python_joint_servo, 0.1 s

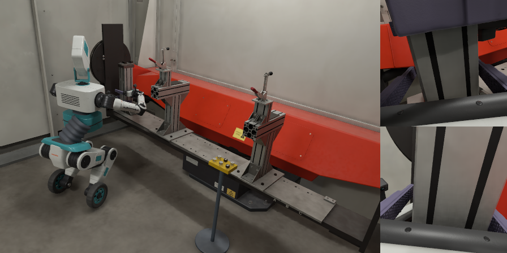R joints 63 22 -60 64 -37 42 -82, 640 60 222, 25 97 0, 97 -25 0, 128. L joints 52 33 -71 89 -46 -9 -75, 656 -6 130, 73 -68 -2, -68 -73 0, 128. Torso joints 40. Base. Camera -1537 -1503 1043, 85 33 -41, 39 -92 7
right.servo_j([1.106, 0.386, -1.040, 1.119, -0.645, 0.731, -1.430])
right.gripper.move(0.128)
left.servo_j([0.907, 0.571, -1.232, 1.550, -0.801, -0.160, -1.312])
left.gripper.move(0.128)
torso.move(0.040)
base.move(0.000, 0.000, 0.000)

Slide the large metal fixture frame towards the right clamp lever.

right.servo_j([1.109, 0.383, -1.037, 1.107, -0.640, 0.763, -1.436])
left.servo_j([0.859, 0.542, -1.123, 1.485, -0.878, 0.022, -1.293])
